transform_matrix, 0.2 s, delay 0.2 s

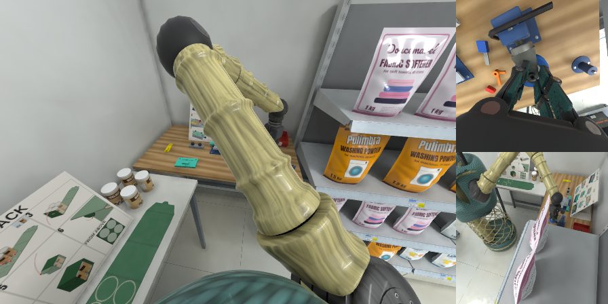R 582 -577 103, 0 0 -100, -98 -18 0, 20. Base. Head -30 38. Camera 124 -44 601, 68 -40 -62, -51 -86 0
matrix: 0.185 -0.983 0.001 0.582 -0.983 -0.185 -0.004 -0.577 0.004 0.000 -1.000 0.103; gripper: 0.020
base: 0.000 0.000 0.000
head: -0.532 0.663

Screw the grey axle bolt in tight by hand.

matrix: 0.889 -0.458 -0.004 0.582 -0.458 -0.889 -0.003 -0.577 -0.002 0.005 -1.000 0.103
head: -0.531 0.663
